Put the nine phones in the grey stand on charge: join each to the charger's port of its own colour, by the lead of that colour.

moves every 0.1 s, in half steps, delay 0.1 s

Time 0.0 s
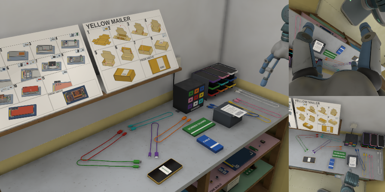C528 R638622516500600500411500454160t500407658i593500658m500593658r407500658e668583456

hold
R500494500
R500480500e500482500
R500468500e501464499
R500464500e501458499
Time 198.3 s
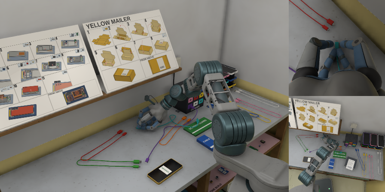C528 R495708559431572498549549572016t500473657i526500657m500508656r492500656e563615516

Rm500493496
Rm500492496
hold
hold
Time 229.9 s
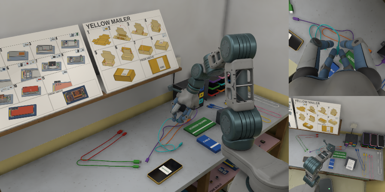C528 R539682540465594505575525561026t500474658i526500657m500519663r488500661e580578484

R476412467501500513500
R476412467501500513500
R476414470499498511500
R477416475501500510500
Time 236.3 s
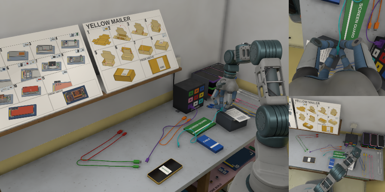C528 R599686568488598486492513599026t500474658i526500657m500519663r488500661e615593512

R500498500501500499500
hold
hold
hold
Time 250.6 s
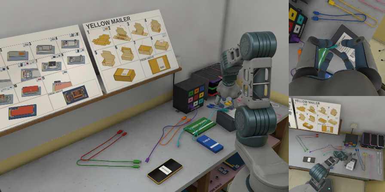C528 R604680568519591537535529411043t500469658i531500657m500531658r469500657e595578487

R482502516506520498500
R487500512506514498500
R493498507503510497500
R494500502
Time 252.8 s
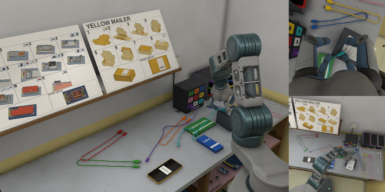C528 R602687575527588538521533408060t500460658i540500657m500539657r460500657e588583497

hold
Rm500501500
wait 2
Rm500491500r511500500
Rm500491502
Rr512500500
hold
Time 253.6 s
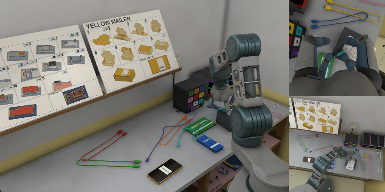C528 R602687575527589538521533408055t500460658i540500657m500534658r467500657e588583497

hold
hold
hold
hold
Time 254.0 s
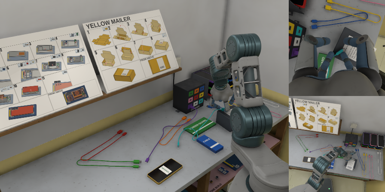C528 R602687575527588538521533408051t500460658i540500657m500531659r474500657e588583497

hold
R498502494
R496506490
Rm500499500
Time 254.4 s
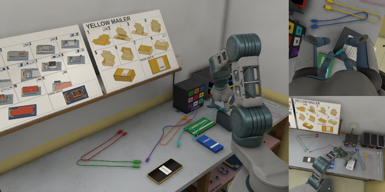C528 R602688575527588538521533408050t500460658i540500657m500529659r474500657e588583497

R500504497m500499501
Rm500500501
R500502500
hold
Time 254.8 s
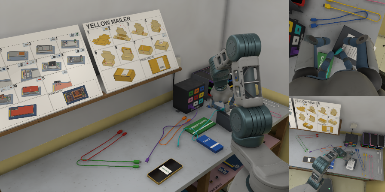C528 R601688574527588538521533408047t500460658i540500657m500527659r474500657e588582497

hold
hold
Rm500489499r509500500
Rm500491501
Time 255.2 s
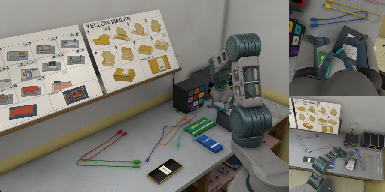C528 R601688574527588538521533408047t500460658i540500657m500527659r474500657e588582497

Rm500492500r509500500
Rm500496500
Rm500496500r506500500
Rm500494500r508500499
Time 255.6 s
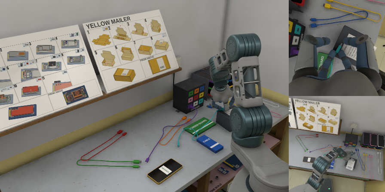C528 R601688574527588538521533408040t500460658i540500657m500519659r482500658e588582497

Rm500494499r509500498
Rm500493499r509500497
Rr509500495
Rr506500495
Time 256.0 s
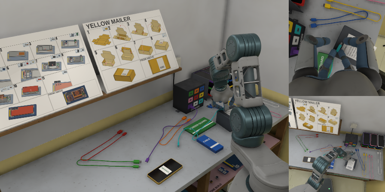C528 R601688574527588538521533408039t500460658i540500657m500518661r485500659e588582497

hold
hold
hold
R507500499501492499500
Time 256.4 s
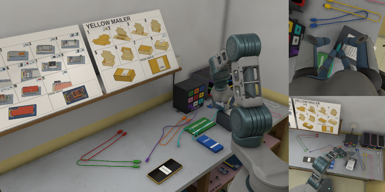C528 R601688574527588538521533408038t500460658i540500657m500517661r486500657e588582497

R516500500501486499500
R518500500500484500500
R516500500499488501500
R510502499500492500500
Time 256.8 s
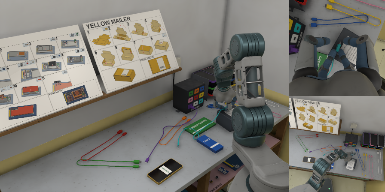C528 R604688574524588540530533410038t500460658i540500657m500517661r486500656e591582496

R506502500500494500500
hold
hold
R500500500
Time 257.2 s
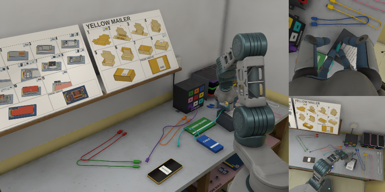C528 R605688574522588541533533411037t500460658i540500657m500517661r486500656e593581495

hold
hold
R504502496
R510504494
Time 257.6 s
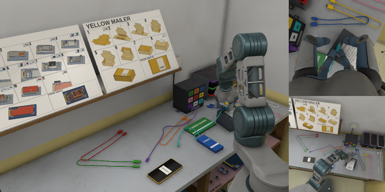C528 R605688574522588541533533411037t500460658i540500657m500517661r486500656e593581495

R515504492
R515504492r498500501
R515506492r497500502
R515506492r497500503
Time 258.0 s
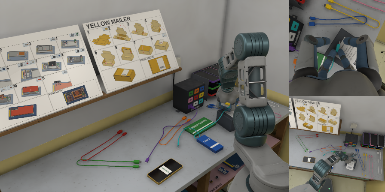C528 R607688572522588541533533412036t500460658i540500657m500515661r484500657e594581494

R512504495
Rr500500502
Rm500497499r503500500
hold
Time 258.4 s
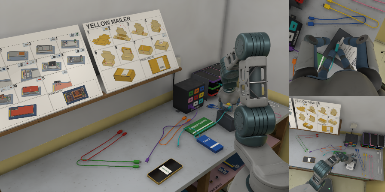C528 R608688572522588541533533412035t500460658i540500657m500514660r482500659e595581494

hold
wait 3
R504502499
hold
hold
